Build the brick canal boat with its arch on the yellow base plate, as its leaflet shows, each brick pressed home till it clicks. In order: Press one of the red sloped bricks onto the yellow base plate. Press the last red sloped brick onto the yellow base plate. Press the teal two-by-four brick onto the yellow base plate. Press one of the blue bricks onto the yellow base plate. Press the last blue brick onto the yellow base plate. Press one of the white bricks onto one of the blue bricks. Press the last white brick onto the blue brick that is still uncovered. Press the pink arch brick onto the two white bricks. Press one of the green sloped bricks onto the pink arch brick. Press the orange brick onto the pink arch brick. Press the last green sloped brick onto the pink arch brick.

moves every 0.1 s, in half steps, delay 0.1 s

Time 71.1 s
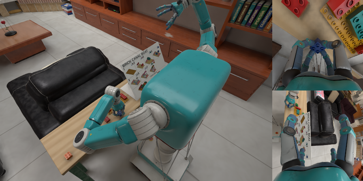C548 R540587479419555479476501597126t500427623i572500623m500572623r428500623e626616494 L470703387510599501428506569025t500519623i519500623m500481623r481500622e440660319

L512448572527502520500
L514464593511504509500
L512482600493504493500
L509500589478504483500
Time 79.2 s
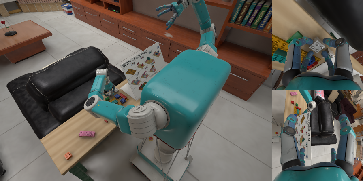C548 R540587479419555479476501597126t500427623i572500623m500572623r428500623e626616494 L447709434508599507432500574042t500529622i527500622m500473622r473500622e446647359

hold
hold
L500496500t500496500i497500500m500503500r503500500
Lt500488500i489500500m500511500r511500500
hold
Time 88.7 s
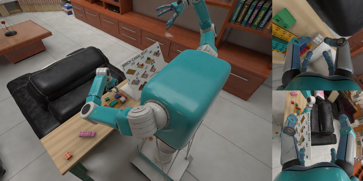C548 R540587479419555479476501597126t500427623i572500623m500572623r428500623e626616494 L455697438516594529426492567047t500530623i530500623m500470623r470500623e442649350

L510508515491500504500
L516520526482502505500
L516534526477502509500
L511542519477502509500
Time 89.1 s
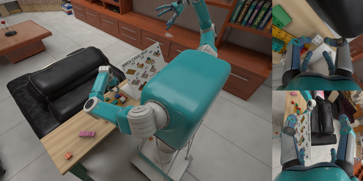C548 R540587479419555479476501597126t500427623i572500623m500572623r428500623e626616494 L457700442514597520427496568047t500530623i530500623m500470623r470500623e445648357

L506540508486500505500
L503532500
L500518497
hold
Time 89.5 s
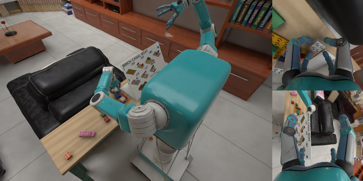C548 R540587479419555479476501597126t500427623i572500623m500572623r428500623e626616494 L458709443511599512427500569047t500530623i530500623m500470623r470500623e452647365

hold
hold
Lt500497500i496500500m500504500r504500500
Lt500489500i488500500m500512500r512500500
Lm500512500
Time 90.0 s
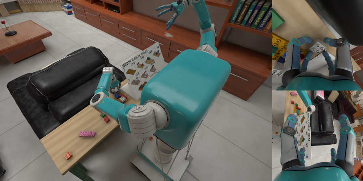C548 R540587479419555479476501597126t500427623i572500623m500572623r428500623e626616494 L458709443511599512427500569044t500529623i529500623m500471623r471500623e452648365

Lt500489501i488500500m500513500r512500500
Lt500489501i488500500m500512500r512500500
Lt500496498i492500496m500509496r508500496
Lt500487491i478500487m500523486r522500487
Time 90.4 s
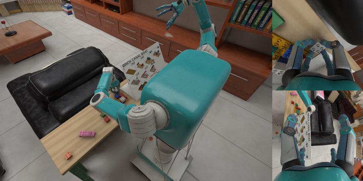C548 R540587479419555479476501597126t500427623i572500623m500572623r428500623e626616494 L458709443511599512427500569027t500520625i521500625m500479626r479500625e452648365

Lt500478484i467500475m500534474r533500475
L500494500t500476484i466500475m500534474r534500475
L502476499
L502456496501500502500m500533476r533500477
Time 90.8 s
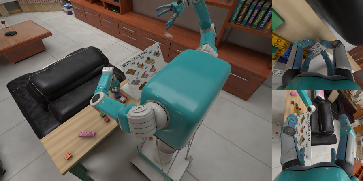C548 R540587479419555479476501597126t500427623i572500623m500572623r428500623e626616494 L458709443511599512427500569025t500519622i520500623m500481623r481500623e452648365

L505442482505500507500t500478486
L507438465508502511500e463498455
L511448443505504507500
L515464431499504498500
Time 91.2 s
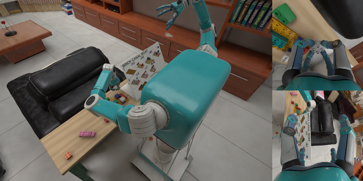C548 R540587479419555479476501597126t500427623i572500623m500572623r428500623e626616494 L459697438506599516428493569025t500519622i520500623m500481623r481500623e446646360

L513488439493504493500
L510510456491502491500
L505516477494502495500
L501514492
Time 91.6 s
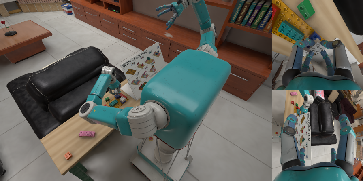C548 R540587479419555479476501597126t500427623i572500623m500572623r428500623e626616494 L461696427510599512429499571025t500519622i520500623m500481623r481500623e441648350

L500510500
L500508500
L502504499
L502500499
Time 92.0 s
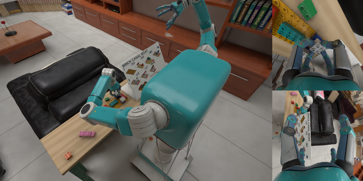C548 R540587479419555479476501597126t500427623i572500623m500572623r428500623e626616494 L461699426511599511430500571025t500519622i520500623m500481623r481500623e442649350

hold
hold
L502500499498500501500
L502504499497500502500
L500506500
